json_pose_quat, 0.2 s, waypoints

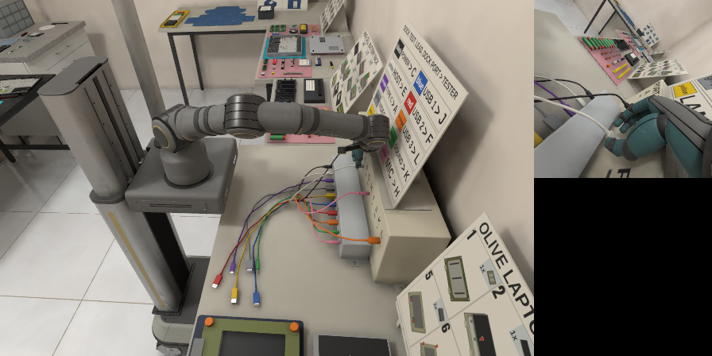R 569 64 145, 6 2 -100, -1 100 2, 20, tips 17 24 104, 21 56 105, 7 56 105. Base. Camera 390 -709 776, -10 74 -67, 100 8 -5
{"arm": {"position": [0.569, 0.064, 0.145], "rotation": [0.029, -0.006, 1.000, 0.008], "gripper": 0.020, "thumb": [0.017, 0.024, 0.104], "index": [0.021, 0.056, 0.105], "middle": [0.007, 0.056, 0.105]}, "base": [0.000, 0.000, 0.000]}

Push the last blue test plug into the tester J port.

{"arm": {"position": [0.544, 0.062, 0.172], "rotation": [0.030, 0.053, 0.998, 0.006], "gripper": 0.022, "thumb": [0.013, 0.022, 0.105], "middle": [0.006, 0.057, 0.105]}}
